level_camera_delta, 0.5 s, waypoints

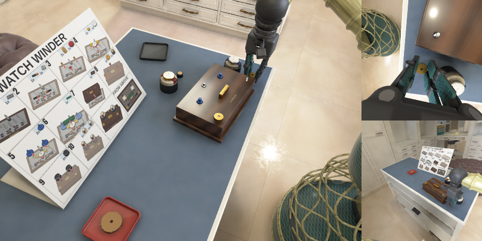R 256 613 740, 0 100 -1, -86 0 52, 22. Base. Camera 653, 2 76 65, 100 -3 0

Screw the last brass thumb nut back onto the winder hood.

R473432458500500500490 B500500500
